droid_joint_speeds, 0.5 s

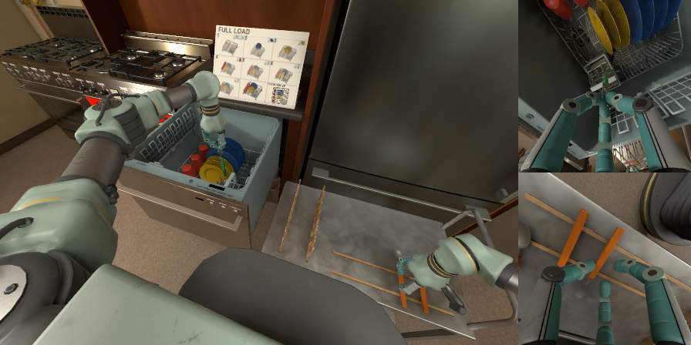R joints 57 59 -92 99 -135 75 115, 411 -361 224, 0 0 -100, 0 100 0, 33, tips 0 -25 147, 21 12 146, -21 12 146. L joints 82 42 -86 59 118 -103 -131, 607 384 411, 0 0 -100, 100 0 0, 0, tips 0 10 146, 6 -3 146, -7 -3 145. Torso joints 362. Base. Head 20 48. Camera 100 27 920, 63 23 -74, 34 -94 0

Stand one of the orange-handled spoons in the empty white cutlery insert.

[0.00, 0.00, 0.00, 0.00, 0.00, 0.00, 0.00, 0.77, 0.000, 0.000, 0.000, 0.000, 0.000, 0.000, 0.000, 0.000, 0.000, -0.10, -0.03, 0.03, -0.06, -0.09, 0.10, -0.07, 1.00, 0.000, 0.002, 0.004, -0.014, -0.006, -0.004, 0.014, -0.006, -0.004, 0.000, 0.000, 0.000, 0.000, 0.00, 0.00]
